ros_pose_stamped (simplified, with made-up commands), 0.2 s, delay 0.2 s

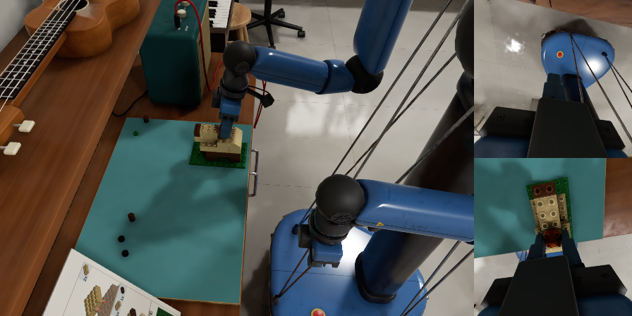R 408 -142 817, 15 0 -99, 0 -100 0, 30. L 189 214 806, 0 0 -100, 1 -100 0, 0. Base. Camera 331 558 1510, 4 -65 -76, -100 -8 1
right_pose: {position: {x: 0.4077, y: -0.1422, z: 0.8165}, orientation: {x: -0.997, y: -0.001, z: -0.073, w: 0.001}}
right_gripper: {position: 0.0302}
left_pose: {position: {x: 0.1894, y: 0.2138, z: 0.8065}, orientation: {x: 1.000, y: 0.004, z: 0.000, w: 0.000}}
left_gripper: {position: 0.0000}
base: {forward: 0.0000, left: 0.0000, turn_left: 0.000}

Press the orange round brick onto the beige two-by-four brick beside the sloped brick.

right_pose: {position: {x: 0.4080, y: -0.1424, z: 0.8098}, orientation: {x: -0.997, y: -0.001, z: -0.073, w: 0.002}}
right_gripper: {position: 0.0193}
left_pose: {position: {x: 0.1897, y: 0.2138, z: 0.8066}, orientation: {x: 1.000, y: 0.004, z: -0.001, w: 0.000}}
left_gripper: {position: 0.0005}
